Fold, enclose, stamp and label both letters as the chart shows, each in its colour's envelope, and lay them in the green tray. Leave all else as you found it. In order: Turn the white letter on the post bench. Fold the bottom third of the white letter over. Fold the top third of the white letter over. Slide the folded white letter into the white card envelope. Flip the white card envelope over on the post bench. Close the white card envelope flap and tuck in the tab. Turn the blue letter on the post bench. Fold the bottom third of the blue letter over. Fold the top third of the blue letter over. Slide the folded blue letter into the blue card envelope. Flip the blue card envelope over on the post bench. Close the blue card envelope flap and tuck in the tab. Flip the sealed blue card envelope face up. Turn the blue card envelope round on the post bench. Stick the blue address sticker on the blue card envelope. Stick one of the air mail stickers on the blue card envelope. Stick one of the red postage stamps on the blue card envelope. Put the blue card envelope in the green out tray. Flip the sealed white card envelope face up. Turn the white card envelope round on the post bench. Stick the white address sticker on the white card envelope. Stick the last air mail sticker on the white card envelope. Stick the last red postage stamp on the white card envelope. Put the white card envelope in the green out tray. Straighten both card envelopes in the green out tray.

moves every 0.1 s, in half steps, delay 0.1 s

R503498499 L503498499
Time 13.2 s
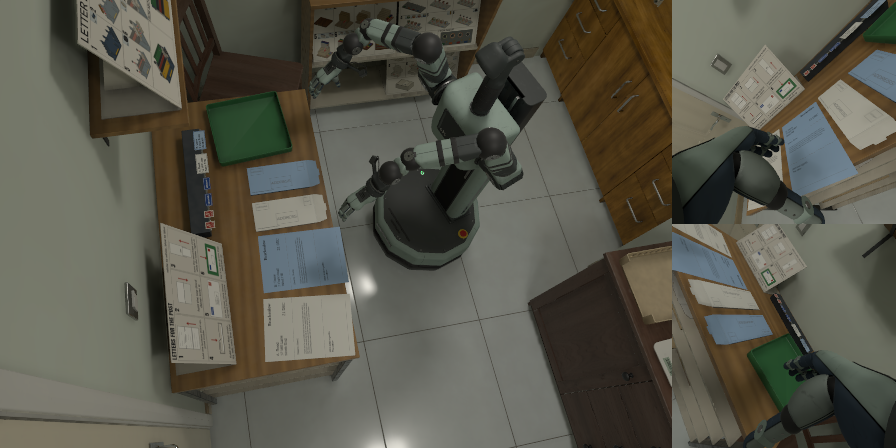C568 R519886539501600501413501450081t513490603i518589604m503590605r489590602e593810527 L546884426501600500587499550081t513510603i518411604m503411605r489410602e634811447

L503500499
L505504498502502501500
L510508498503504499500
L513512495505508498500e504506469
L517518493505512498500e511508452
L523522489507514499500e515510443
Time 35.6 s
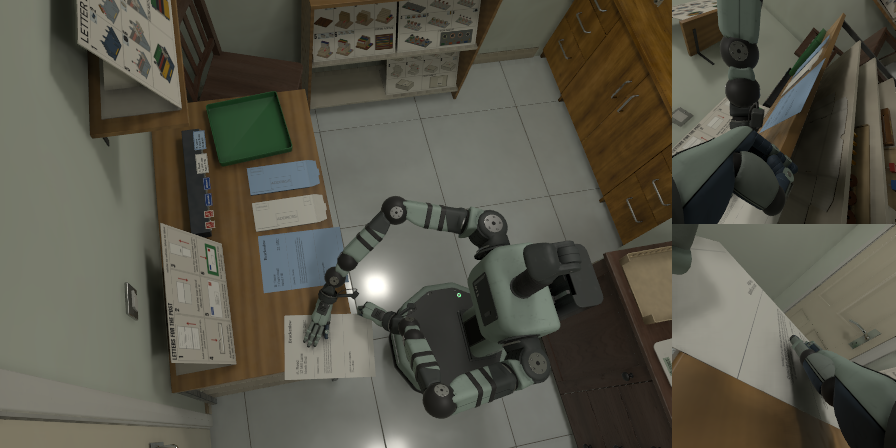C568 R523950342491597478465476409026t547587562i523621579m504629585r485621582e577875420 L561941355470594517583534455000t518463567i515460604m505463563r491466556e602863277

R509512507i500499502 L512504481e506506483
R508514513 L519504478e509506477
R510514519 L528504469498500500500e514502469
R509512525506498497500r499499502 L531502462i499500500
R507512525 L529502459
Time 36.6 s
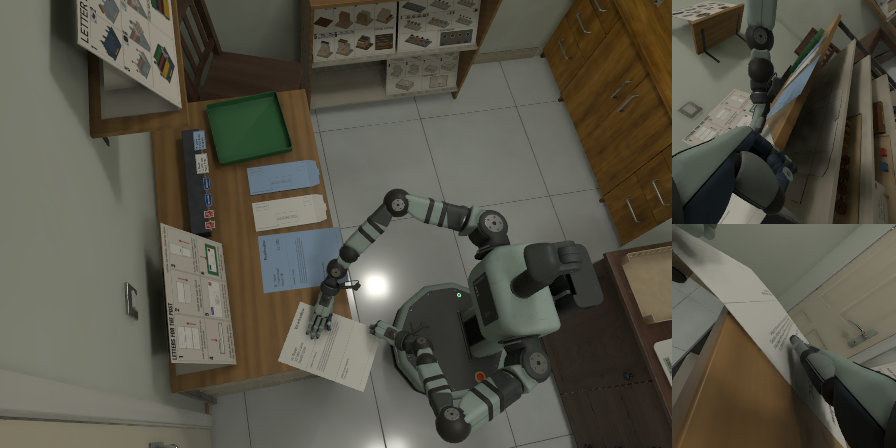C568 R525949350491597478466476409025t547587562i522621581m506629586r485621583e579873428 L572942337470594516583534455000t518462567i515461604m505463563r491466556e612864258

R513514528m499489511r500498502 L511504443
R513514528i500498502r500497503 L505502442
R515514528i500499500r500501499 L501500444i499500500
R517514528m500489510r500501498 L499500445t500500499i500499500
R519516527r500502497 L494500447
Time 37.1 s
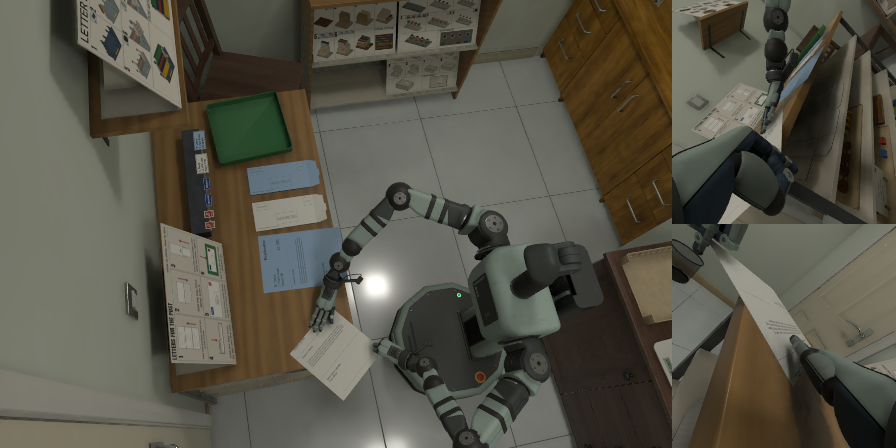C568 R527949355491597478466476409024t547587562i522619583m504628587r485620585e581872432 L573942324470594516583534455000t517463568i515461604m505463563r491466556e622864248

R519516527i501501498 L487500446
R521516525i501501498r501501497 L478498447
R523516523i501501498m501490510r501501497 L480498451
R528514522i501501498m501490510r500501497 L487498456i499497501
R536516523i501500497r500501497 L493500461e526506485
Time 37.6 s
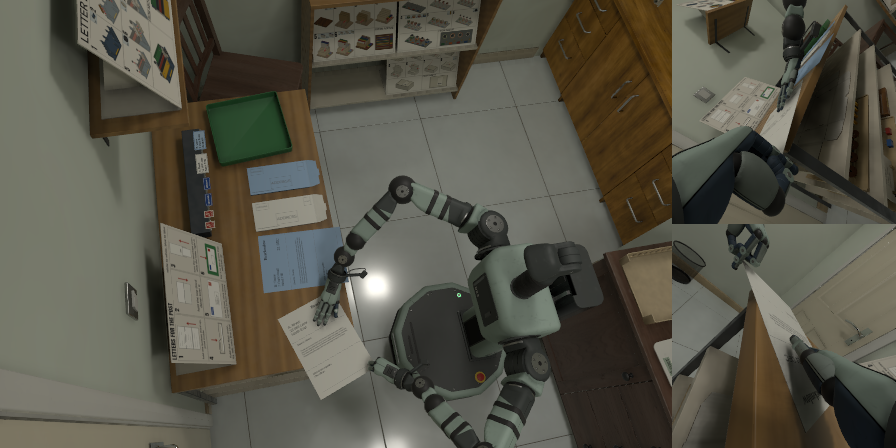C568 R531949360491597478466476409025t547587562i522620582m503629586r485621583e583871439 L569942309470594517582535455000t517464568i515463604m505463563r491466556e633863240

R548514522m502490510r500501496 L498500468i499496501
R548514520e513502526 L501500474i500498501
R540514515m503490510r500499499e508502515 L502500482i500497501
R527508511i500499501m504489511r500499502e505496509 L509498491
R515496508i499499502e503490504 L526500499
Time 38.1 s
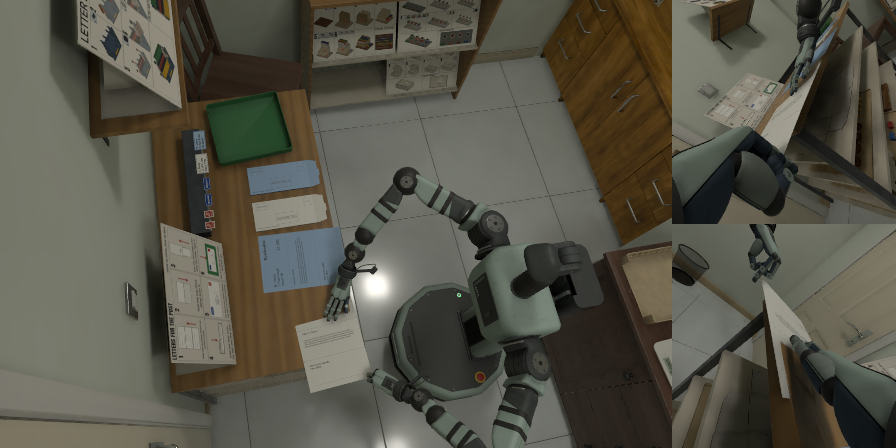C568 R540950364491597478466476409025t547587562i523620579m501630584r485621580e587870445 L568942302469594517582535455000t517463568i515461604m505463563r491466556e638864237

R507484505i499502500m504489511r500500502e500484498 L539488497500502500500i499500500
R506476503i500501500m503490509r500499502 L547466482500508498500i500501500
R506472501i500500501m502490508r500500501 L542446469500514498500
R504474500r500501500 L533438460500516500500
R502480500m499505495 L525442463500514500500
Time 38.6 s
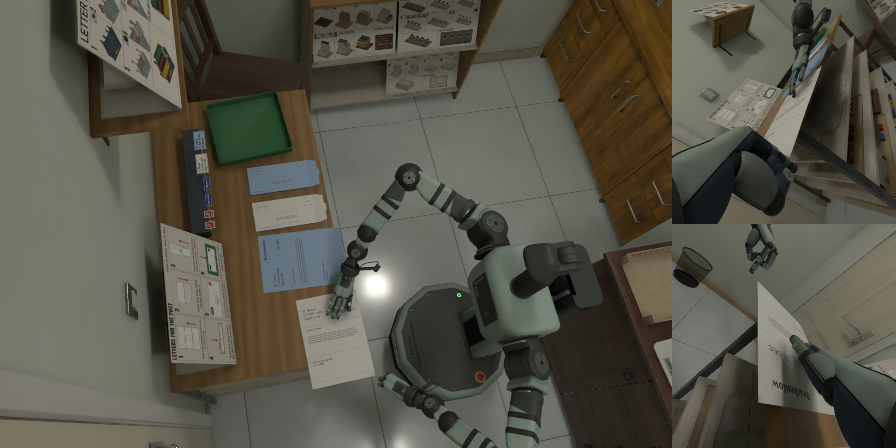C568 R542945365492598480466479408020t547587562i523621580m506619595r485621583e588867447 L577936298471594518580534451000t517463567i515459605m505463563r491466556e653863232

Rm498509492 L518458472500510498500
Rm498510491 L510476485500506498500
Rm498507494 L505488495
hold
hold
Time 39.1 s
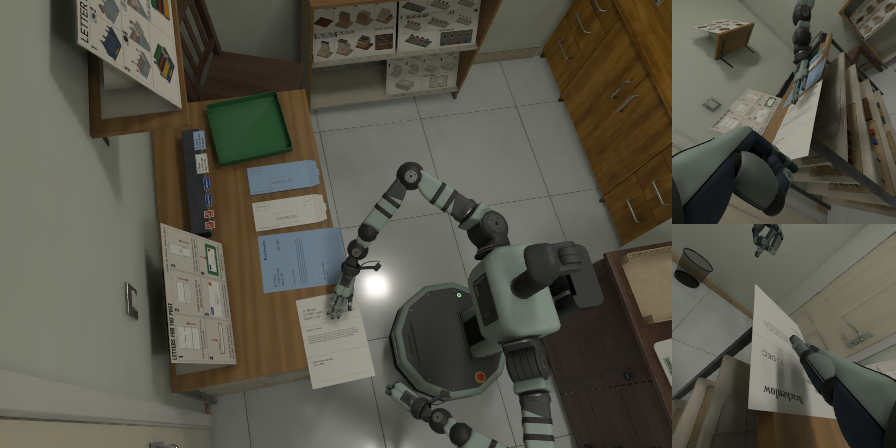C568 R541943365493598481466479408024t547587562i523620581m504627587r485622582e588865447 L581926291473594521576534444000t517463567i515459605m505463563r491466556e667865230

Rm500500499
hold
hold
Rm500499500
R500498500m500499500
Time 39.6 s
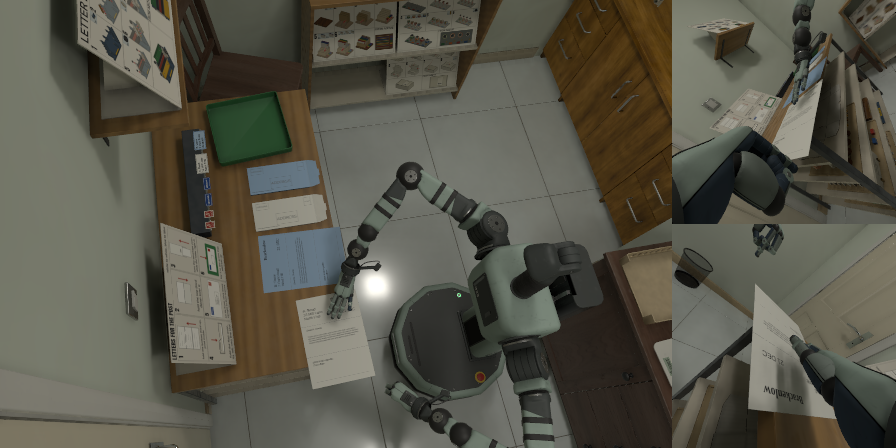C568 R542943365493598481466479408024t547587562i523620581m504627588r485622582e588865447 L581926291473594520576534444000t517463567i515459605m505463563r491466556e667865230

hold
Rm500504495
hold
hold
Rm500503496 Lt506494503i499491502m500500504
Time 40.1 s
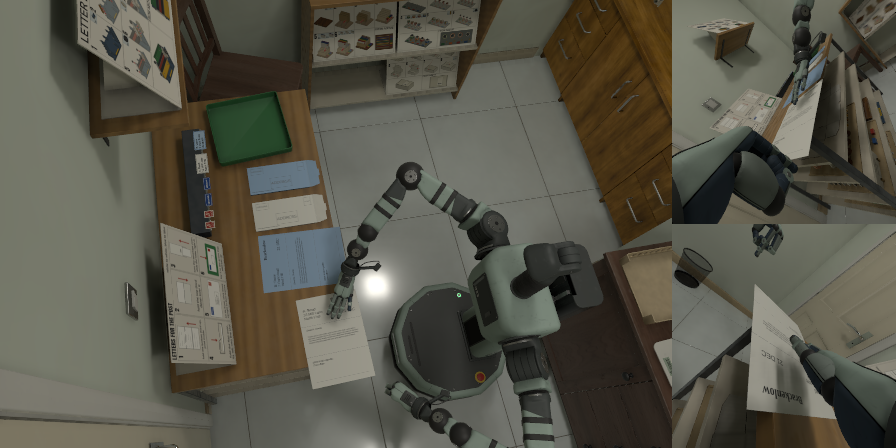C568 R541943364493598481466479408023t547587562i523620581m504626589r485622582e588865447 L581926291473594520576534444000t517463567i515459605m505463563r491466556e667865230

Lt518481507i499462502m499493525r500499515
Rm500499500 Lt526470505i502436490m498457543r498481538
Rm500503497 Lt525463497i505434479m498420527r495438541
Lt515464486i508454475m500418502r494415513
Rm500504495 Lt506476486i507478482r496429490
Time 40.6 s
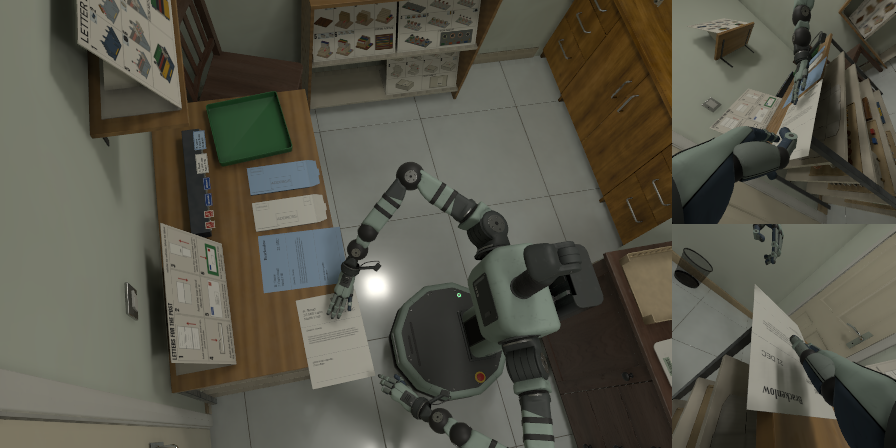C568 R541943364493598481466479408024t547587562i523620581m504627589r485622582e588865447 L581926291473594520576534444022t550426571i518388591m503395603r487415602e667865230

Rm500500499 Lt497487491i505491491
Rm500500499 Lt497496497i502496495m500492492
R504500499m500499500 L504500502t497498500m500495495r500496496
R513500492498504500500m500503496 L509510507498502500500t498500501i500497496
R522502483498506500500m500504495 L519524512496506498500i500497497
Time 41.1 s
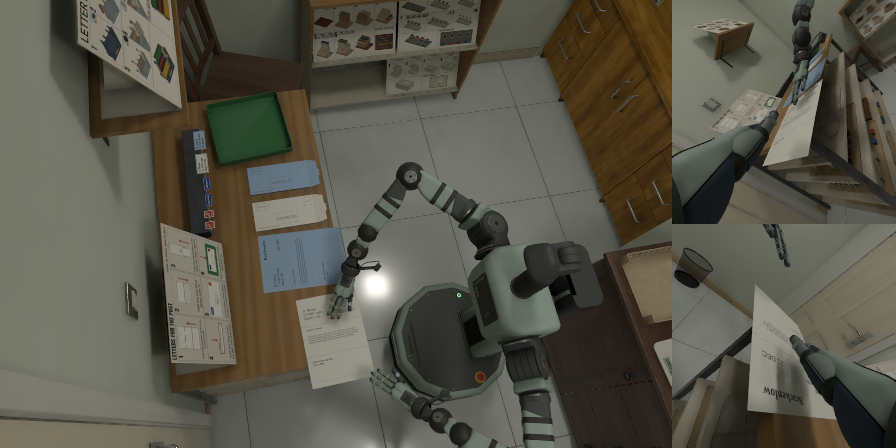C568 R542943364493598481466479408022t547587562i523620581m504625591r485622582e588865447 L581927292473594520576534444023t548413562i522382584m504372587r485379583e667865230

R525502481498508502500 L532540520495508495500t498500500
R523502481498506502500 L539552525495510493500t499499500
R515500490 L541554527495512491500i500499498
R506500497 L539552527493512493500i500500499e471506503
Rm500499500 L530540520495508495500i500501500e478504501
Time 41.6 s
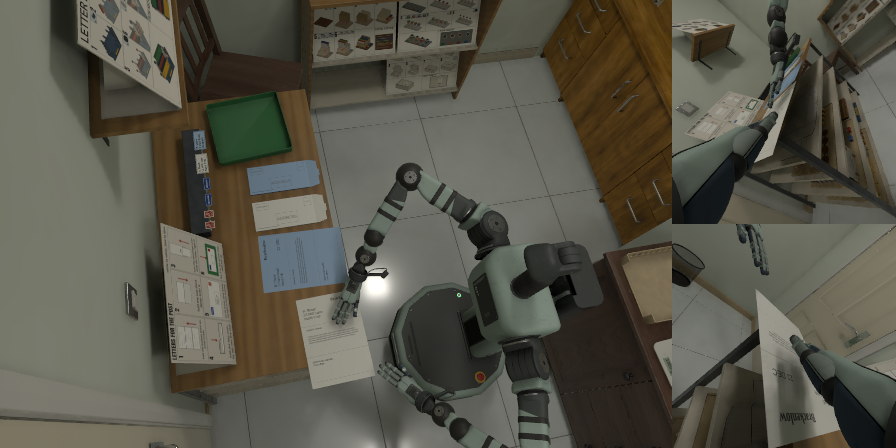C568 R547943360491597479462478410023t547587562i523620581m504626589r485622582e588866446 L590939297480596518572527436025t546413563i522379581m504371586r485378582e663865230

Rm500503497 L521526513497504496500e482502502
Rm500503496 L511510507e488500502
L506502503500502500500e494498501
Rm500500499
Rm500499500
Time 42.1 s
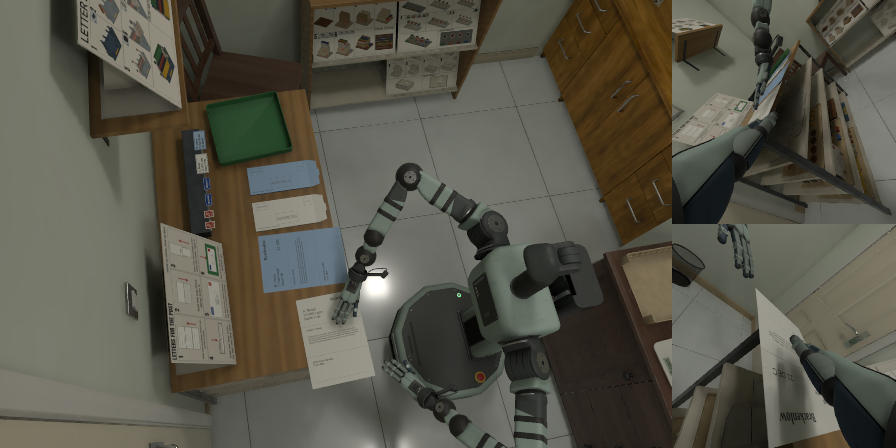C568 R546943360491597479462478410023t547587562i523620581m504626589r485622582e588866446 L594944300482597517570524433025t546413563i522380581m504371586r485378582e659866230

Rm500503496
Rm500504495
R502504502 L500508500
R502514500 L496526500
R502522500 L488544499
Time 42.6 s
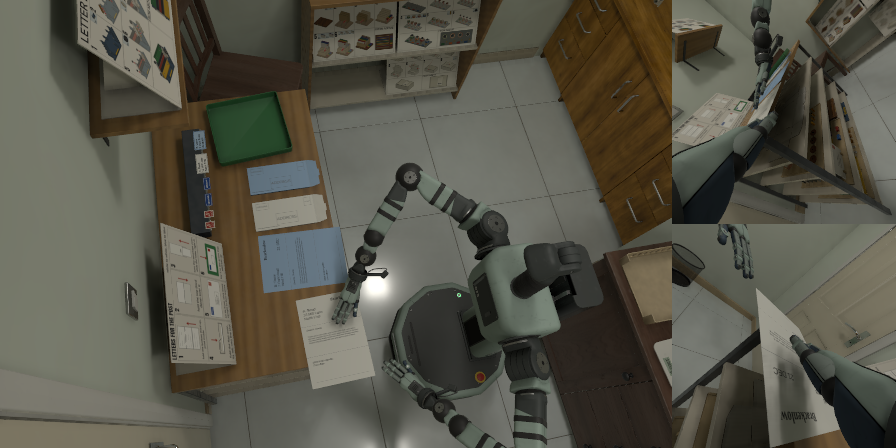C568 R547945360491597479462478410023t547587562i523620581m504626589r485622582e588867446 L593947299483597517570524433025t546413563i522380581m504371586r485378582e657866231

R500524500 L478554495
R500524502 L467544492
R502522502 L453518488
R504518502m500498502 L449500488
R504514502i500500501m500497503r500498502 L459496491
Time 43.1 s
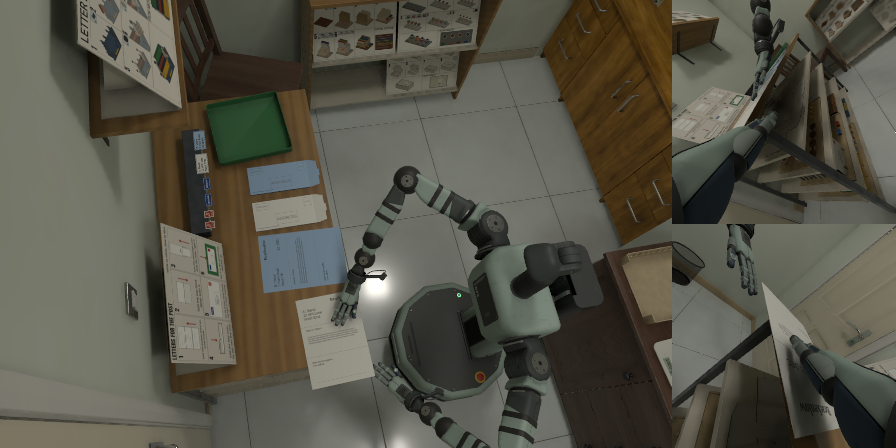C568 R546950359490597478462476411025t547587562i522621581m504630585r485622582e587870445 L583955297483597517570524433025t546413563i522380581m504371586r485378582e644867234

Rm500499500 L472498495
Ri500499501m500497503r500498502 L488498497
Ri500498502m500499500r500499500
Rm500496503r500500499
Ri500499501m500498500r500499500
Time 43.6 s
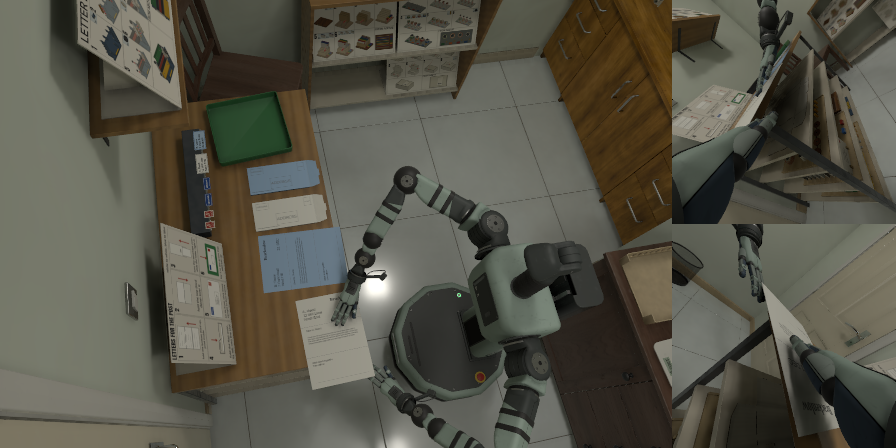C568 R546950359490597477462475411026t547587562i522621581m504630584r485622581e587870445 L579955296483597517570524433025t546413563i522380581m504371586r485378582e641867235

Rm500496502r500499501 L500492500
Rm500497501r500499501 L502480502
Rm500498500 L502466502
Ri500498503m500497501 L501456504
Ri500497503m500497503 L495456505
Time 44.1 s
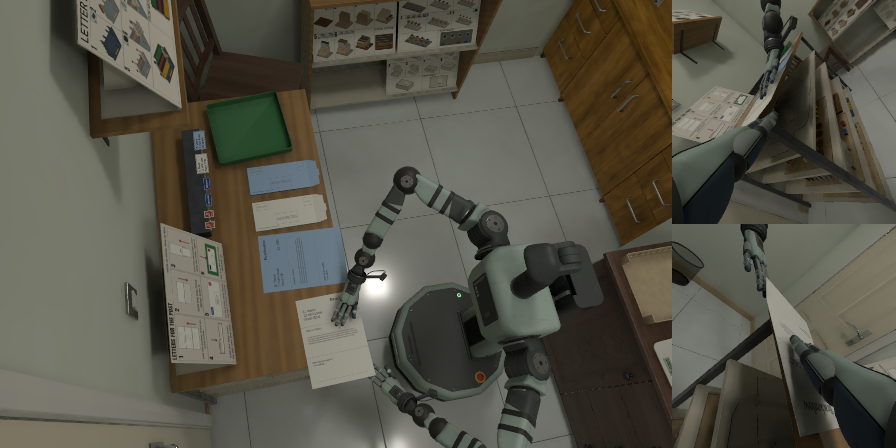C568 R546950359490597478462476411026t547587562i523622579m504630581r485623580e587870445 L579949297482597517570524433025t546413563i522380581m504371586r485378582e644863235

Ri500497504 L483464504
Ri500498502m500497505 L471470505e487488508
Ri500496504r500498503 L461472507
Rm500496505 L456472511
Ri500496505m500496505 L458472517
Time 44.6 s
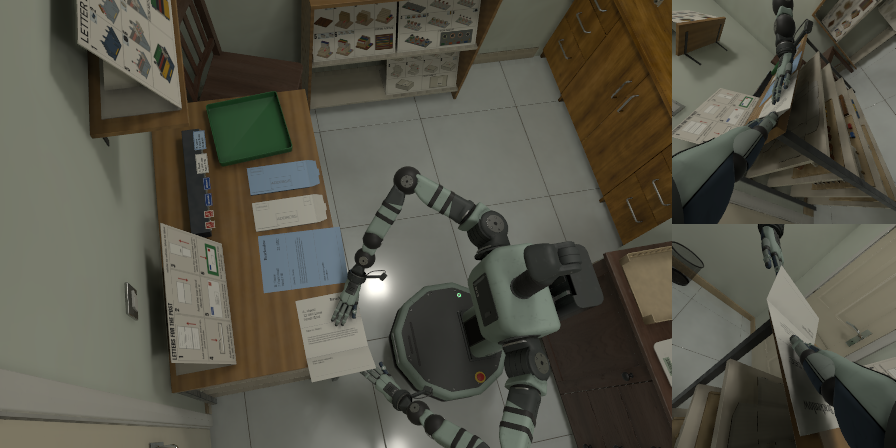C568 R546950359490597478462475411026t547587562i522621580m504630582r485623580e587870445 L571940298483597517570524433025t546413563i522380581m504371586r485378582e640858237

Rm500496506r500497504 L463474524
Ri500496505 L468478528
Ri500496504r500497504 L472484531
Ri500496504m499496506 L476488533
Rm499495506 L477494536
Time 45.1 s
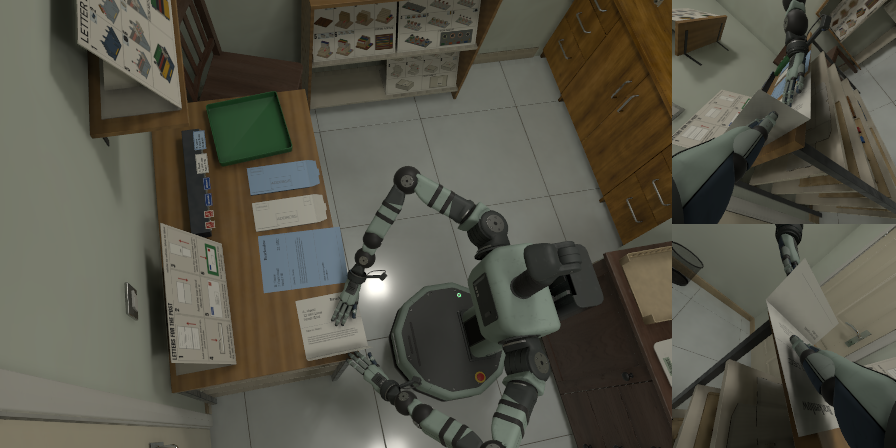C568 R546950359490597477462475411025t547587562i522621581m504630584r485622582e587870445 L563936305483597516570523433025t546413563i522380581m504371586r485378582e633855242

Rr500498502 L477502537
Rm500495506 L478510534
Rm500495506 L481518524
Rr500498502 L484524514
Rm500494506 L487530508
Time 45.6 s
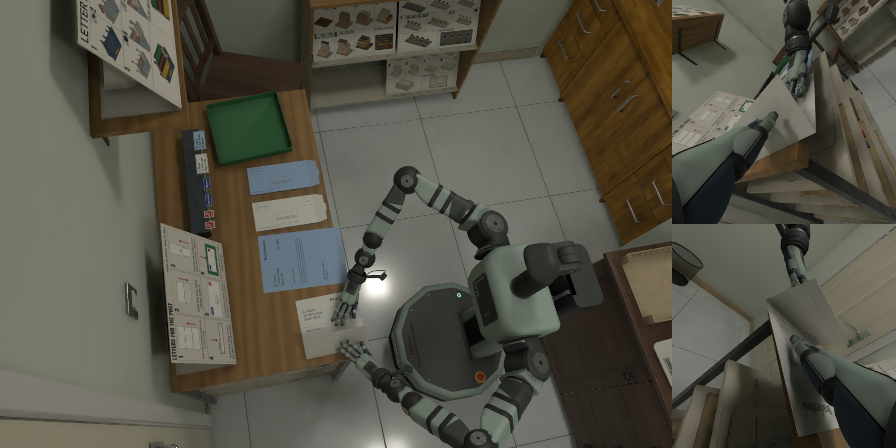C568 R546950359490597477462475411025t547587562i522620581m504630585r485622582e587870446 L557938313483597516570523433025t546413563i522380581m504371586r485378582e624855248

L492532501
L497528494500500502500
R504504502 L499522492
R504492502 L499514494
R503484506 L500508496
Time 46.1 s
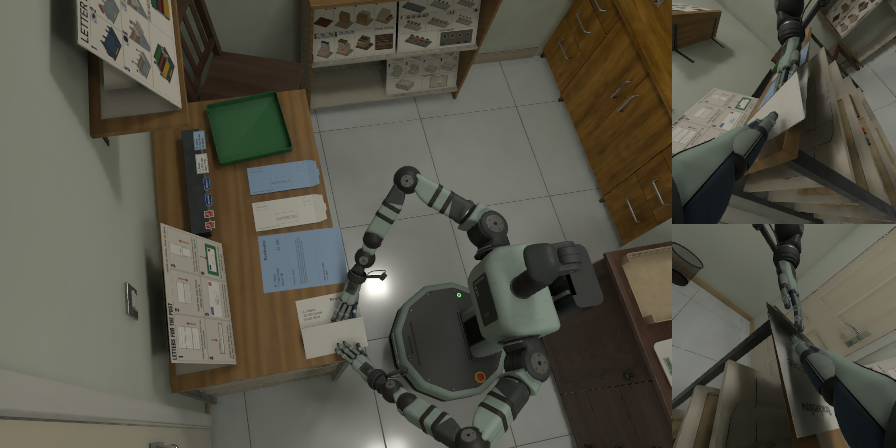C568 R546949359490597478462476411024t547587562i522619583m504628586r485620583e587869446 L555946312482597517570524433025t546413563i522380581m504371585r485378582e620861250

R501480510r500501500
R497478522i500501499r500502498 L504502499i500501501m499501501
R493480537m500502498 L504504500
R493486541i500503497m500504496 L502506500i500500501
R497492528m500504496 L502508502
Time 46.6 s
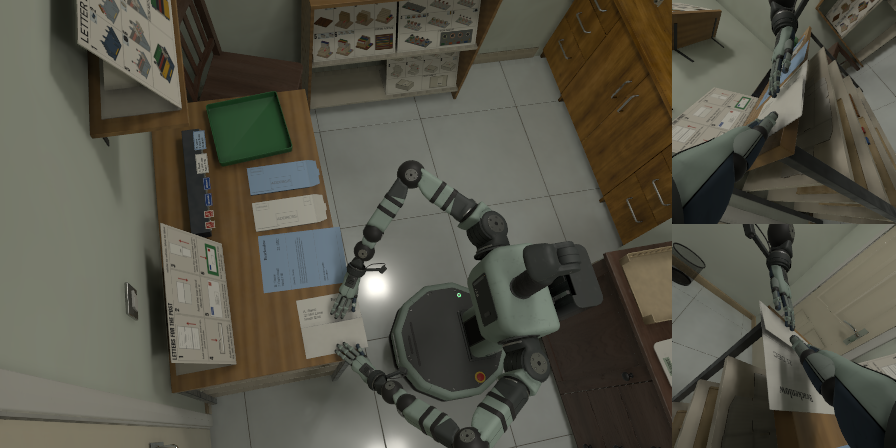C568 R545945366491597479462477410022t547587563i522618584m504625589r485622582e590866449 L555947312482597517570524433025t546413563i522380582m504370585r485378582e620861250

R504494519i500502498 L502512502i500499500
R518492520 L502518502
R534488532 L502520502
R549484546e546504552 L502520502i501500500
R562490550 L502518500i501501501m501504505
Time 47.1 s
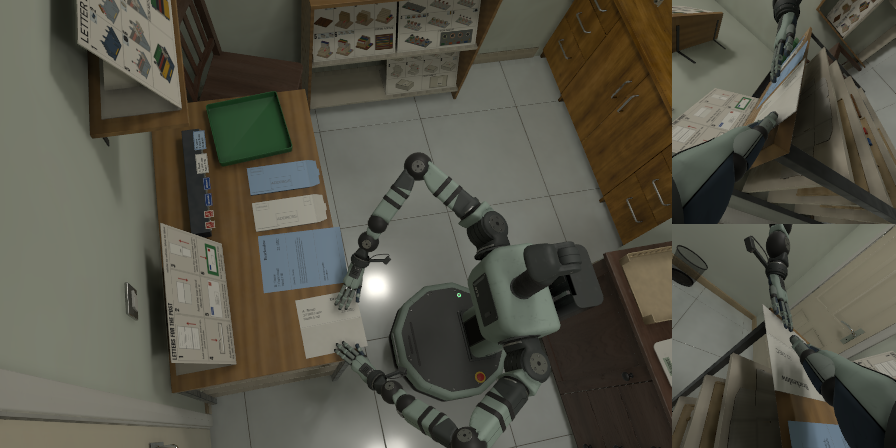C568 R552942375491597479462478410025t547587563i523621581m504628586r485622582e598866459 L555949313480596518570527434028t546413563i522377578m503367581r485376579e619864250

R573500545498500500500 Li501502502m501505506
R578508536 Lm501506507r500503504
R575512529498500500500 Li500504504r499504505
R562512524 Li500504505m501506507
R544508516 Lm501506508
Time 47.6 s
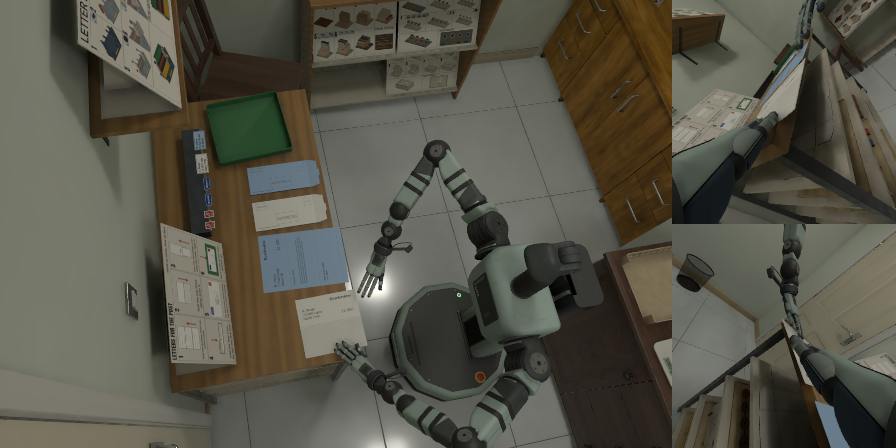C568 R571943384490597478462476411025t547587563i523621581m504628586r485622582e615871472 L554949313479596519570528434028t546413563i523377578m503368581r485376579e619865250

R525504509500500500500 Lm501507508r500504505
R510502503 Li500505505m501508509r500505505
Li500505506m501510511
Li500505506m501509510r499505506
Li500505506r499506506
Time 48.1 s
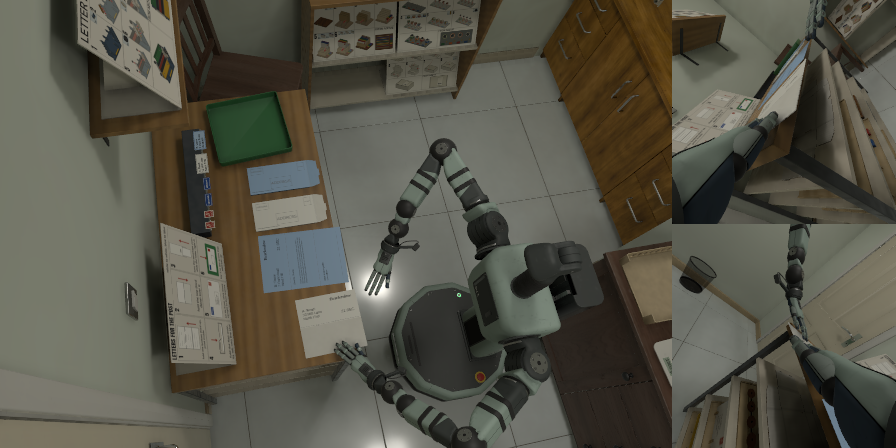C568 R574944386490597478462476411025t547587563i523621581m504628586r485622582e618873474 L554949313479596519569529434027t546413563i523378579m504369583r485377580e619865250

Li500506506m501509510
Li500506507m501510510r500506506
Lm501510511r500506506
Li500506507m501510511r500506506
R500500498 Li500506506m501510511r500506506
Lm501510510r500506506
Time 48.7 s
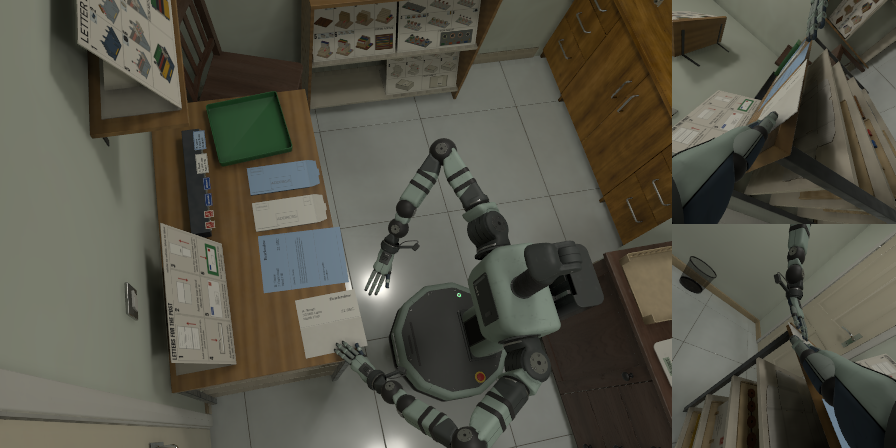C568 R574944386490597478462476411025t547587563i523621581m504628586r485622582e618873474 L554948313478596519569529434025t546413563i522379581m504370585r485379582e619865250

Lm501511510r500506506
R498502500
R496518500
R492534497
R481548494
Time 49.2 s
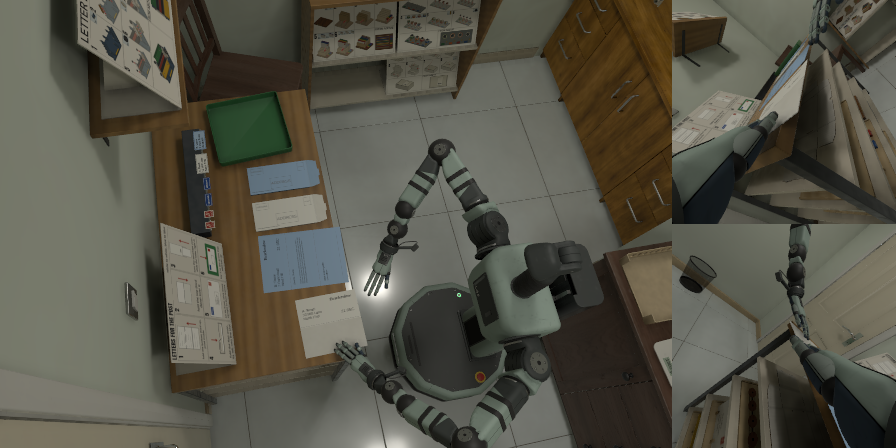C568 R574947386491597478462476411025t547587563i523621581m504628586r485622582e617873474 L554948314478596519569529434024t546413563i522380582m504371585r485380583e619865250

R469552490 Li500504505
R457534489 Lm501510510
R449508488 Li500504504r500505505
R453496488 Li500504504
R463494489
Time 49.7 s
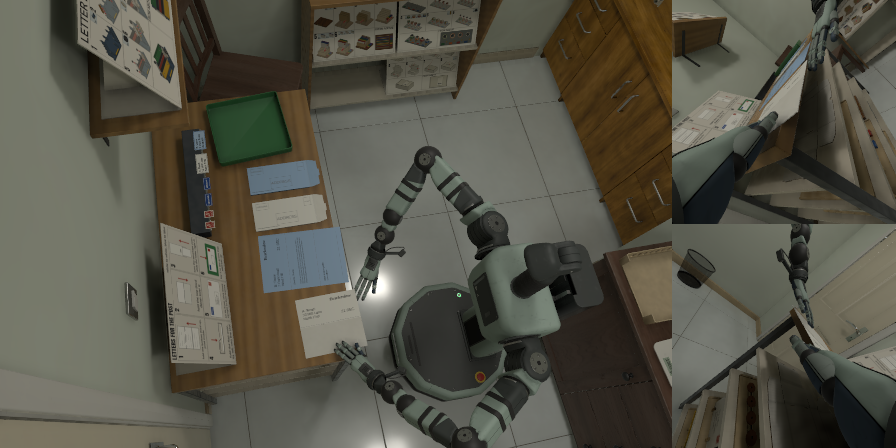C568 R563955383491597478462476411025t547587563i523621581m504628586r485622582e605873466 L554948313478596519569529434025t546413563i523380582m504371585r485380583e620865250

R481486494 Lr500504505
R494472497e507498505
R498460498e515492512 Lr499504504
R496454498r496501498 Lr499503504
R489458491r496502497 Li500504504
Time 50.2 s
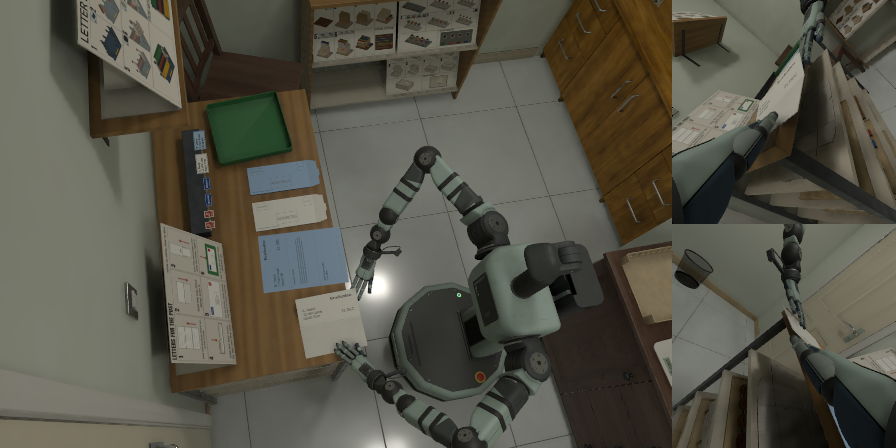C568 R559947382490597478462476411025t547587563i523621581m504628586r486621582e604870465 L554948313478596519569529434025t546413563i523380582m504371585r485379583e619865250

R482468486500500500500r499501499
R472472480 Lm501511511r500506506
R467472474r501500501 Lr500507507
R470472468 Lr500503503
R474474465 Lr500504504
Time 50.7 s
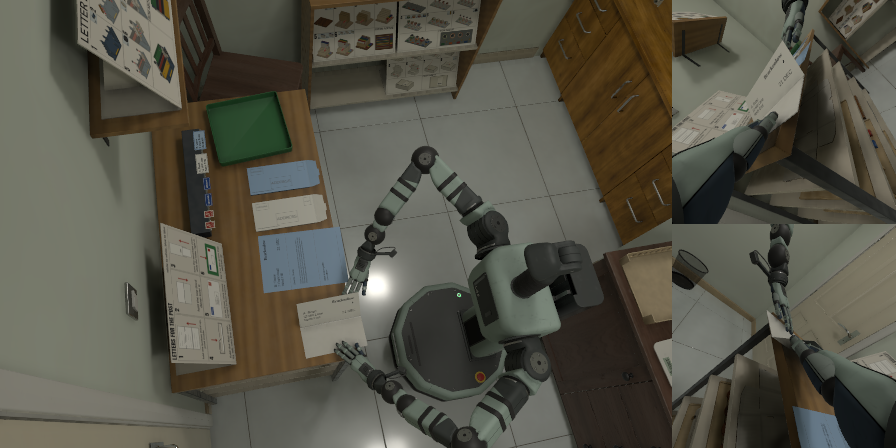C568 R552939376490597478462476411025t547587563i522621581m504628586r485622582e599865460 L554948313478596519569529434025t546413563i523380582m504371585r485379583e619865250

R481476461 Lm501511511
R487482460 Lr500502502
R491486459
R493492459
R495500459 L508520497m501511511
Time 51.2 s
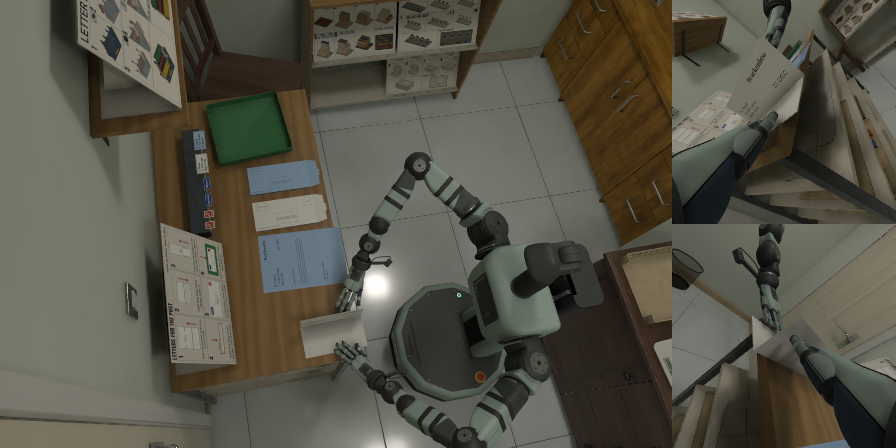C568 R548935366490597478462476411025t547587563i522621581m504628586r485622582e594862454 L554948313478596519569529434025t546413563i523380581m504370585r485378582e619865250

R495508459 Li500504504
R494512463
R494518467 Lr499503503
R493522473 Li500504505m501513512
R495524479
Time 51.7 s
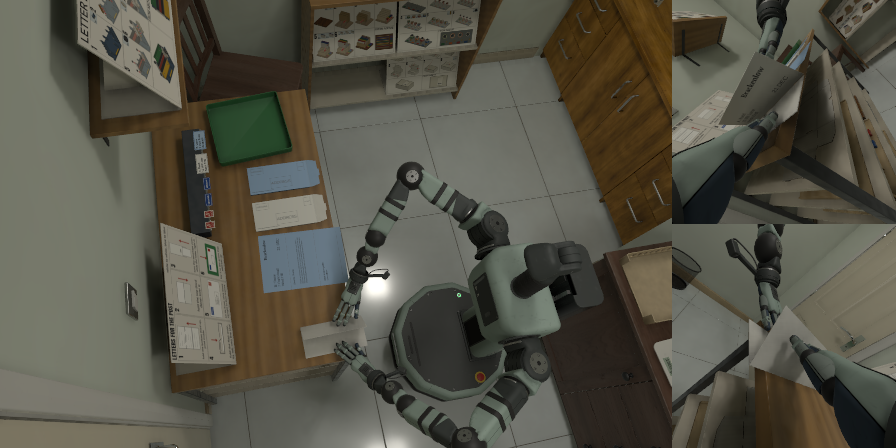C568 R546939355490597478462476411025t547587563i522621581m504628586r485622582e587863444 L554948313478596519569529434025t546413563i523379581m504370585r485378582e619865250

R496522485 Lm501512511
R498520488 L506518497m501513512
R499516494 L506506497
R500512498 L508492497i500504504e502488500
R500506500e498512500 L509484493r500502502e504484500
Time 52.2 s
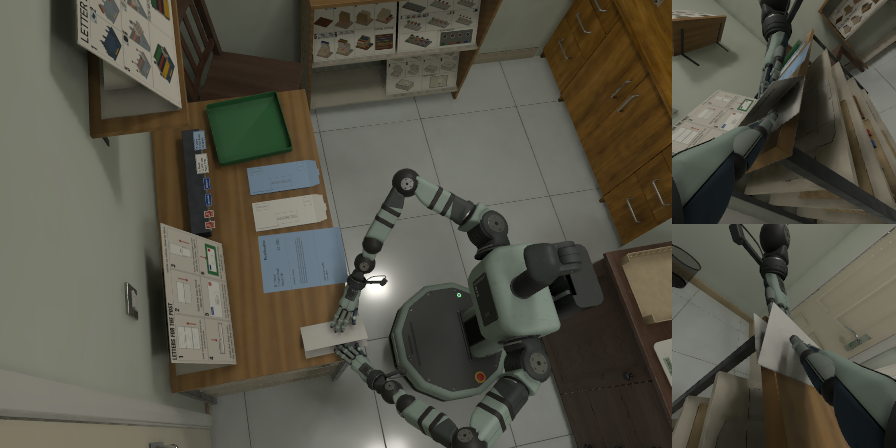C568 R545944353490597478462476411025t547587563i522621581m504629586r485622582e585866441 L554948313479596519570528434024t546413563i523381583m504372587r485380583e620864250

R502502498 L510480485i500503503r500499499
R504504500 L512482469i500498498m500509507r501498498
R504506500 L514486455i500496496m499508506
R502510498 L511492463m499504503r500499498
R502514498 L507494479m499499499r500499499
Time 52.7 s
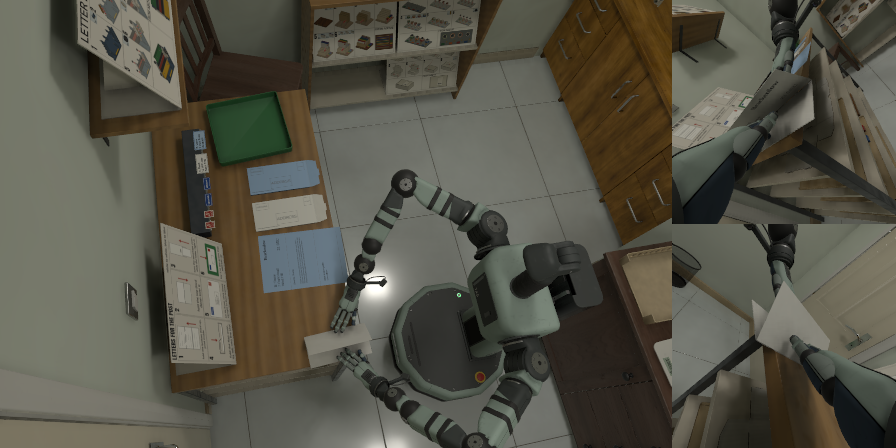C568 R545945353490597478462476411025t547587563i522621581m504629586r485622582e585867441 L557943306482597517570525433018t546413563i523381583m504384597r485379583e625860246

R502520498 L511486491502496500500m500497498
R502522498 L521472495504494502500m500493495
R502516498 L535456492503492504500m500492493
R502512498 L544446489505490507500m500492492
Rm500499501r500497503 L546442490505488507500m500493493
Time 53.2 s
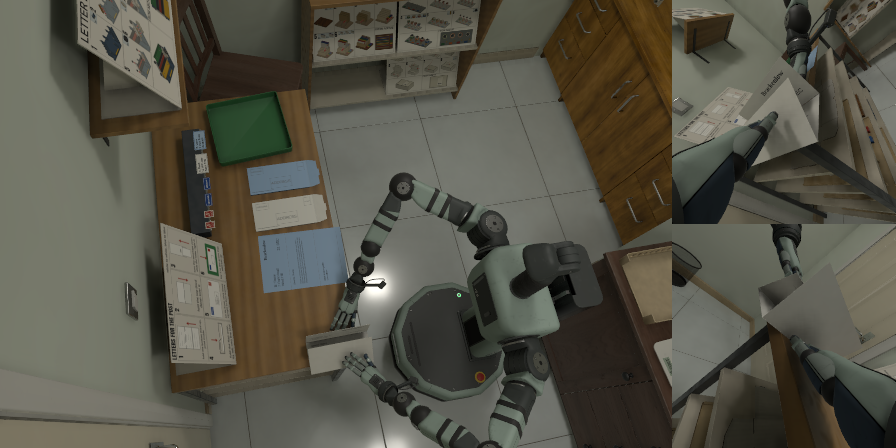C568 R545950352490597477462475411026t547587563i522621581m504630584r485622582e584871439 L563934303478596519573529438023t546413563i523380582m504376590r485378582e636856240

L542446489505488507500
Rm500498502r501498502 L531458492505492505500m500498498
Rm500497503r501500500 L521474495504496502500e536508484
Rr501500499 L510486499
L504496500
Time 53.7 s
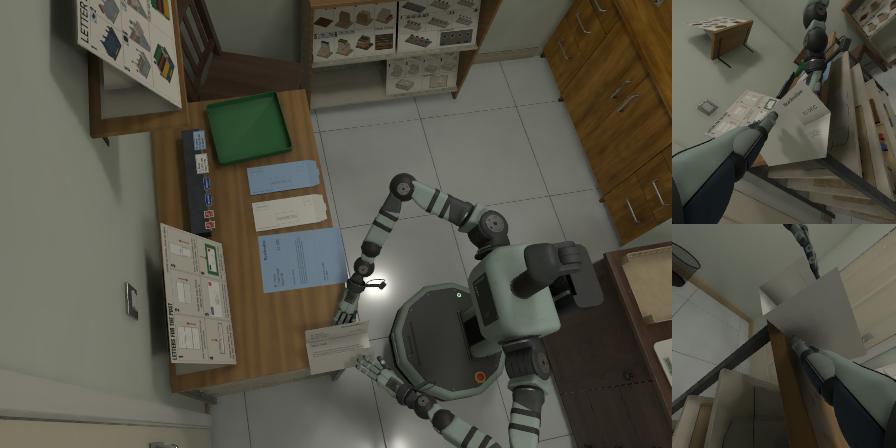C568 R545950352490597476462474411026t547587563i522621580m503630584r485622581e584871439 L570925301473594521576534444025t546413563i523380582m504371586r485378582e648856235

Rm501497503r500499500
Rr500499501
Rm501497504r500497503 L500500498
R503496506m501495506 L500504482498504500500
R501486510m501495507r500497503 L498510464498508498500
R498484520i500499501m500496505r500499501 L493516441497514496500
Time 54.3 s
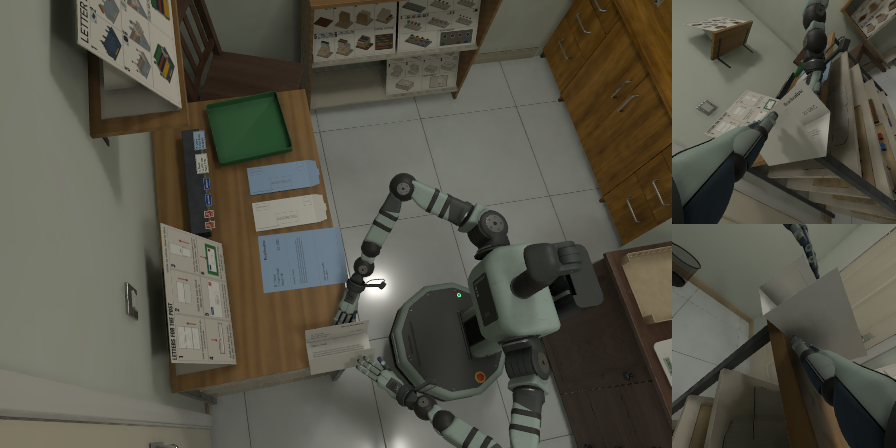C568 R545950352490597476462474411026t547587563i522621581m504630584r485621581e584870439 L570925299473594520575534443025t546413563i523380582m504371586r485378582e650856234

R494486530r500500501 L489524428495520495500
R491490539m499500500 L479532443495520495500
R490496549m500502497r500501500 L468542466495518495500
R487498553m500503497r500501499 L459544489495518495500
R488500551 L458544501496516498500
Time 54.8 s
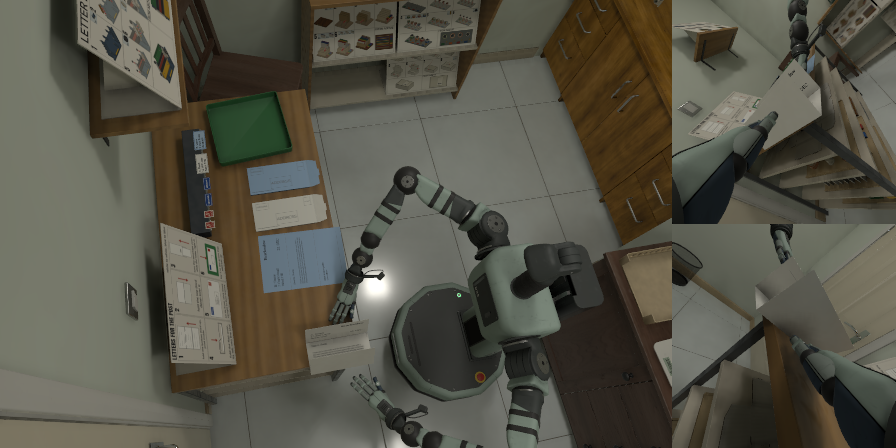C568 R544947360490597478462476411024t547587563i522620582m504627588r485620583e587868445 L565933284480596520566528431025t546413563i523380582m504371586r485378582e646858235

R491500543r500501499 L461542507496512498500
R494498533m500500499e510506515 L466536512496510498500
R496498520m500499500e507506511 L475524521498506500500
R499498508 L486510529500504500500
L492502529
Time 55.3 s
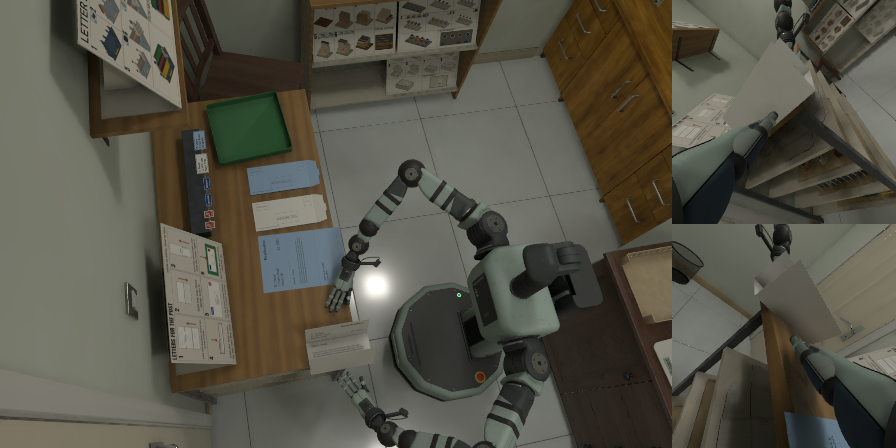C568 R541947371490597477462475411024t547587563i522620582m504628586r485622582e591868451 L555944288486597520558524423025t546413563i523380582m504371586r485378582e629862243

Rm500501500 L494500530
L496500532
L496500532
Rm500500499 L496498532
Rm500501498 L494498532
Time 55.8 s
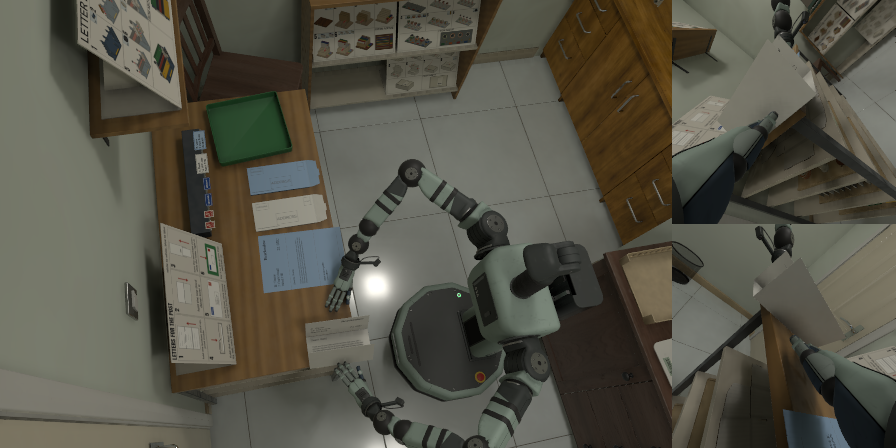C568 R541947371490597478462476411025t547587563i522620582m504629586r485622582e591868451 L553944296486597520558524422025t546413563i523380582m504371586r485378582e625862246

L494498532
Rm500501498 L494498532
L496498530
L496498530
L497498528e487508510
